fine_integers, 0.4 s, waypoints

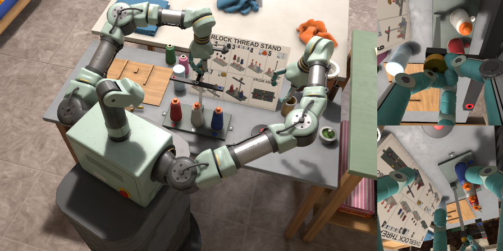R 567 -313 305, -4 29 -96, -78 59 22, 67, tips 0 -41 147, 36 21 147, -36 21 147. L 512 15 290, 0 0 -100, -65 -76 0, 13, tips 0 14 146, -15 -6 135, -10 10 142. Base. Camera -373 -507 1321, 49 32 -81, 54 -84 -1
56700,-31252,30467,-13140,27214,4370,6736,0,-4147,14677,3631,2068,14673,-3611,2100,14667,51226,1505,28952,29463,-10801,-18,1348,0,1362,14563,-1520,-586,13458,-1048,976,14153,0,0,0

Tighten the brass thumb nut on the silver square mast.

56894,-31262,30354,-13142,27226,4382,6736,0,-4106,14676,3635,2080,14666,-3589,2116,14662,51902,1583,29025,29472,-10799,-45,298,0,1533,14574,-1380,-657,13480,-1170,877,14156,-5,15,5
